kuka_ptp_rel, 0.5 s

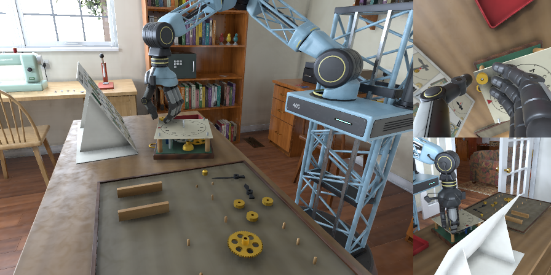R joints 70 56 70 106 -59 65 -114, 634 -253 101, 0 0 -100, -72 69 0, 38, tips 0 -32 176, 30 28 178, 0 29 178, -30 28 178. Torso joints 475. Base. Camera 912 663 396, -42 -83 -38, -89 45 2

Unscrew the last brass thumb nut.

PTP_REL {A1 -2.04, A2 -4.70, A3 -4.85, A4 0.07, A5 5.13, A6 -4.00, A7 27.33}
GRIP(37.2)
SET_thumb({thumb_x 0.0, thumb_y 1.1, thumb_z 0.1})
